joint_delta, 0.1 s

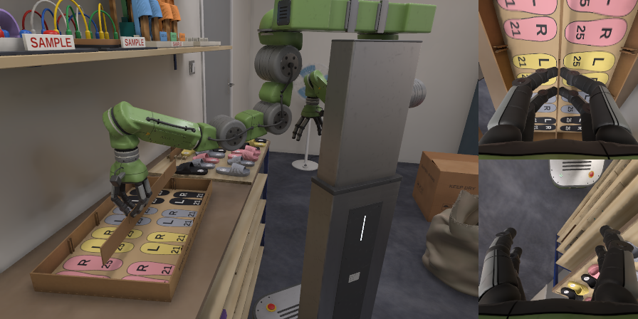R joints -8 -55 92 81 106 164 24, 355 -155 163, 0 0 -100, 0 100 0, 126, tips 18 -74 147, 18 74 147, -18 74 147, -18 -74 147. L joints 98 5 63 42 124 143 -94, 10 678 136, 0 0 -100, 49 87 0, 0, tips 18 8 146, 18 -6 146, -18 -7 146, -18 7 146. Torso joints 755. Base. Camera -798 717 575, 85 -38 -36, -40 -92 1

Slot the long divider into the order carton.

L498504487506506489512500t500491496i500513495m500510496r500489494 B500500500
